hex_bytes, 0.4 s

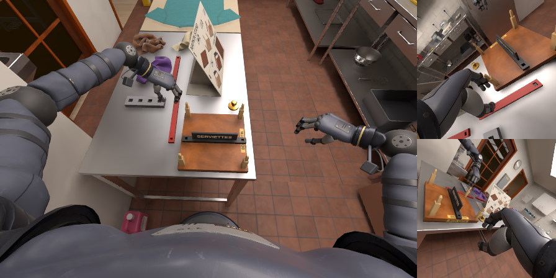R 331 502 305, -31 91 28, -68 -42 61, 34, tips 15 22 125, 24 71 126, 6 72 125, -10 40 66, -21 39 60. L -167 539 505, 0 100 0, -100 0 1, 37, tips 15 -21 124, 24 -73 125, 6 -73 125, -10 -40 66, -22 -39 59. Base. Head 5 60. Camera 674, 0 87 50, 100 0 0

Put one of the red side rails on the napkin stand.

800800800800800800A4380080080080080080080080080080080080080080080080B800A1B8017FF7E6A048018248068008008008008008008007F980E800800800800800800800800
